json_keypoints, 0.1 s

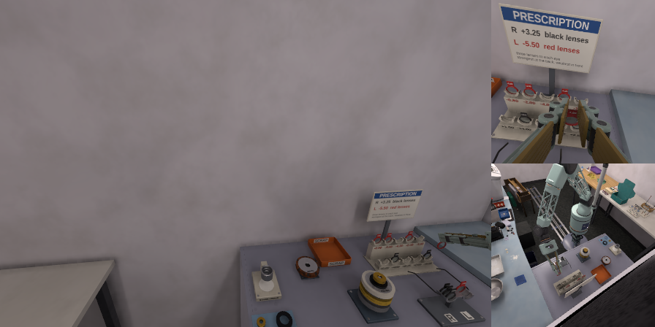R 604 -680 211, 82 -3 -57, -2 -100 1, 18. Camera 72 199 757, 93 -11 -34, -12 -99 0
{"arm": {"points": [505.3, -677.1, 279.3, 604.6, -661.1, 211.2, 603.8, -699.3, 211.6]}}

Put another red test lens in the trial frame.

{"arm": {"points": [449.3, -663.6, 280.7, 547.5, -647.4, 211.6, 547.3, -680.9, 211.6]}}
